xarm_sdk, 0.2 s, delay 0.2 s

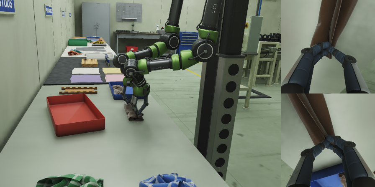R 396 -90 864, 9 3 -100, 96 -27 8, 0, tips 0 -4 146, 12 5 147, -12 2 146. L 373 87 864, 9 -3 -100, -96 -25 -8, 0, tips 0 7 147, 12 -4 147, -12 -5 147. Base. Camera 637 1257 1316, -22 -93 -29, -98 21 4
right.set_servo_cartesian([395.6, -90.1, 864.2, 175.6, -3.0, 74.8])
right.set_gripper_position(0)
right.move_thumb(0.0, -4.0, 145.8)
right.move_index(11.5, 4.7, 146.8)
right.move_middle(-11.5, 2.0, 146.0)
left.set_servo_cartesian([373.4, 87.3, 864.3, -175.5, -3.0, -75.5])
left.set_gripper_position(0)
left.move_thumb(0.0, 6.7, 146.6)
left.move_index(11.5, -4.5, 147.4)
left.move_middle(-11.5, -4.7, 147.3)
base.move(0.0, 0.0, 0.0)

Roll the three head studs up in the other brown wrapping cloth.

right.set_servo_cartesian([398.1, -90.9, 862.2, 175.7, -3.2, 74.7])
right.move_thumb(0.0, 19.5, 132.0)
right.move_index(11.5, -13.9, 137.2)
right.move_middle(-11.5, -14.0, 137.5)
left.set_servo_cartesian([373.9, 87.2, 863.2, -176.0, -3.0, -75.5])
left.move_thumb(0.0, -18.9, 131.9)
left.move_index(11.5, 15.2, 136.6)
left.move_middle(-11.5, 15.0, 136.5)
base.move(0.1, -0.1, 0.0)
